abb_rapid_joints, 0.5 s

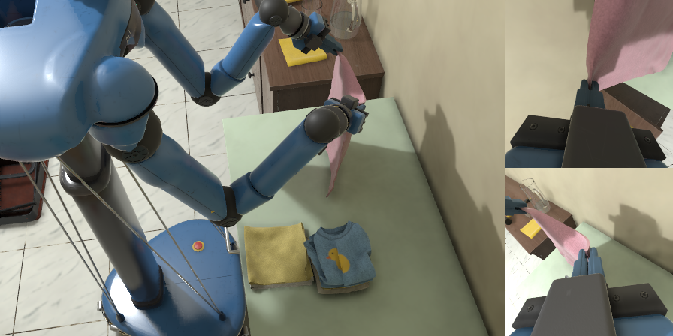R joints -7 18 122 33 -91 -24, 584 -30 1182, 56 62 -55, 74 -68 0, 6. L joints -4 16 132 -2 -99 -88, 581 194 1183, 75 0 -66, -66 0 -75, 4. Torso joints 755. Base. Camera 254 -877 2172, 4 58 -81, 99 -13 -5
T_ROB_R: MoveAbsJ [-7.2,18.3,121.7,32.7,-90.7,-24.3], vmax, fine, tool0;
T_ROB_R: g_MoveTo 5.7;
T_ROB_L: MoveAbsJ [-3.5,15.8,132.4,-2.4,-99.2,-88.3], vmax, fine, tool0;
T_ROB_L: g_MoveTo 4.1;
Set_torso [755.0];
Set_base [0.0,0.0,0.0];

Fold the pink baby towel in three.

T_ROB_R: MoveAbsJ [-11.0,8.6,132.5,26.8,-94.4,-20.8], vmax, fine, tool0;
T_ROB_R: g_MoveTo 7.0;
T_ROB_L: MoveAbsJ [-4.1,6.5,141.5,-2.6,-103.8,-87.9], vmax, fine, tool0;
T_ROB_L: g_MoveTo 1.1;
Set_base [-0.1,-0.1,0.0];
